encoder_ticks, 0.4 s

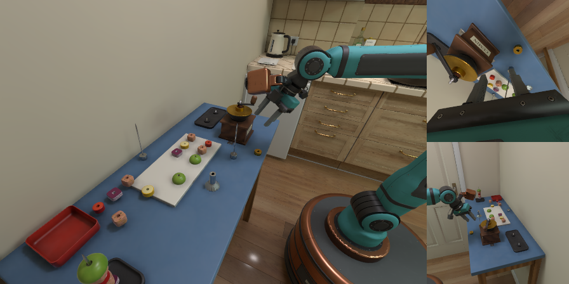R joints -7 -15 110 0 57 -48, 599 69 143, 47 6 -88, -74 58 -35, 48. Camera 572 711 475, 25 -77 -59, -94 -33 3
1966,1873,3305,2052,2695,1499,48

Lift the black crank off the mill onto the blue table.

2071,1806,3373,2146,2467,1825,48
